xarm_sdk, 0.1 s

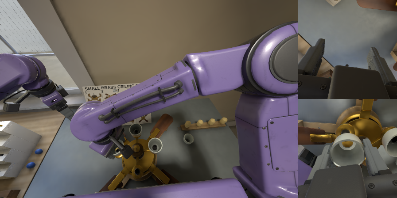R 258 111 260, 0 -1 -100, 87 -49 0, 58. L 410 331 311, 0 0 -100, -70 -72 0, 81. Base. Camera 128 -5 673, 66 -6 -74, -9 -100 0
right.set_servo_cartesian([257.6, 111.0, 259.8, 179.8, 0.3, 61.0])
right.set_gripper_position(522)
left.set_servo_cartesian([409.8, 330.5, 310.7, -179.9, -0.2, -44.1])
left.set_gripper_position(733)
base.move(0.0, 0.0, 0.0)

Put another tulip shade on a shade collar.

right.set_servo_cartesian([254.4, 113.5, 254.1, 180.1, 0.0, 61.0])
right.set_gripper_position(433)
left.set_servo_cartesian([410.0, 329.5, 310.7, -179.9, -0.2, -44.1])
base.move(-0.1, 0.0, 0.0)
